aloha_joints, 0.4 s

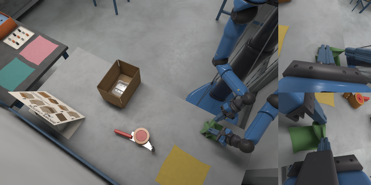R joints -44 -1 107 -41 -93 28, 456 -52 123, 57 -36 -74, 2 -89 45, 2. L joints -13 27 65 47 -93 98, 540 -57 114, -20 -70 -69, -98 17 11, 3. Torso joints 756. Base. Camera 962 -274 1239, -35 -25 -90, -50 86 -5
[-0.227, 0.473, 1.131, 0.814, -1.628, 1.712, 0.04, -0.774, -0.012, 1.862, -0.712, -1.622, 0.481, 0.02, 0.756, 0.000, 0.000, 0.000]

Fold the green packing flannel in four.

[-0.157, 0.463, 1.041, 0.885, -1.609, 1.584, 0.06, -0.841, 0.034, 1.731, -0.753, -1.612, 0.546, 0.00, 0.756, 0.000, 0.000, 0.000]
